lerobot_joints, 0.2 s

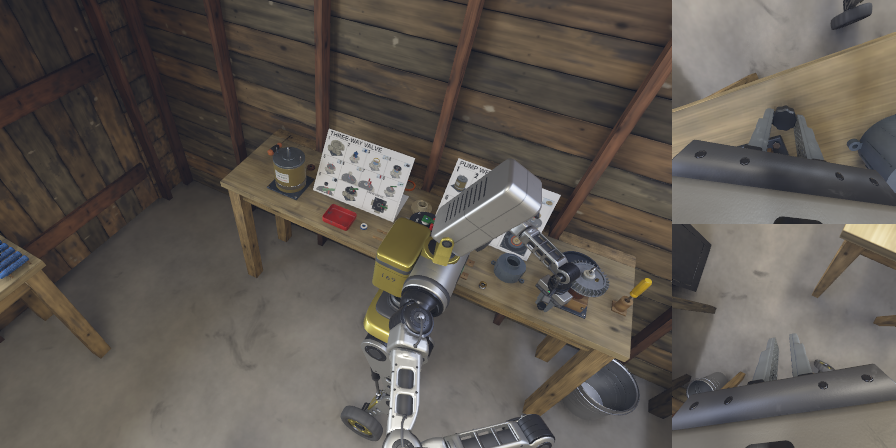R joints 72 73 -68 115 -114 96 91, 425 -385 224, 22 -28 -94, -79 -62 0, 17. L joints 35 55 -50 92 -119 83 -91, 426 335 22, 0 0 -100, -86 50 0, 30. Torso joints 464. Base. Camera 113 -761 1352, -32 59 -75, 87 50 2
{"right_j1.pos": 71.5, "right_j2.pos": 73.1, "right_j3.pos": -68.5, "right_j4.pos": 115.4, "right_j5.pos": -113.8, "right_j6.pos": 96.5, "right_j7.pos": 90.8, "right_grip.pos": 16, "left_j1.pos": 35.2, "left_j2.pos": 54.6, "left_j3.pos": -49.9, "left_j4.pos": 92.4, "left_j5.pos": -119.1, "left_j6.pos": 83.1, "left_j7.pos": -91.5, "left_grip.pos": 27, "t1.pos": 464.1, "forward.pos": 0.0, "left.pos": 0.0, "turn_left.pos": 0.0}

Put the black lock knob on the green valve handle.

{"right_j1.pos": 71.5, "right_j2.pos": 73.1, "right_j3.pos": -68.5, "right_j4.pos": 115.5, "right_j5.pos": -113.8, "right_j6.pos": 96.5, "right_j7.pos": 90.8, "right_grip.pos": 15, "left_j1.pos": 36.6, "left_j2.pos": 56.0, "left_j3.pos": -48.5, "left_j4.pos": 95.3, "left_j5.pos": -117.5, "left_j6.pos": 86.4, "left_j7.pos": -86.6, "left_grip.pos": 18, "t1.pos": 464.1, "forward.pos": -0.1, "left.pos": 0.0, "turn_left.pos": 0.0}
